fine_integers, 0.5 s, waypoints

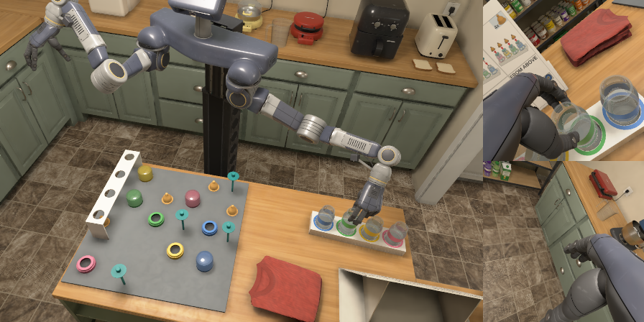R 400 -413 405, 0 0 -100, 91 -42 0, 96, tips 15 -12 123, 21 106 124, 4 106 125, -13 107 122, -28 104 102. L 203 756 126, 9 -12 -99, -98 -17 -7, 37, tips 16 -21 124, 24 -74 125, 6 -73 125, -10 -43 56, -22 -42 51. Base. Camera 1029 699 1113, -61 -30 -73, -50 86 7
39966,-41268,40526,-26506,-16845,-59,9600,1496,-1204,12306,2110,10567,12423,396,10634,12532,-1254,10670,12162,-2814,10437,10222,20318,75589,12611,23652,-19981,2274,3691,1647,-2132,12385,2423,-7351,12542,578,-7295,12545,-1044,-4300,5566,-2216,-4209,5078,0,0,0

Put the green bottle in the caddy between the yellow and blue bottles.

39968,-41267,40515,-26503,-16844,-71,9600,1492,-1200,12307,2112,10562,12425,393,10631,12533,-1256,10666,12164,-2815,10434,10224,20342,75487,10699,23669,-19977,2302,2213,1870,-4629,11683,2224,-6213,12293,573,-6093,12145,-1066,-4329,5555,-2175,-4207,5068,-4,-7,5
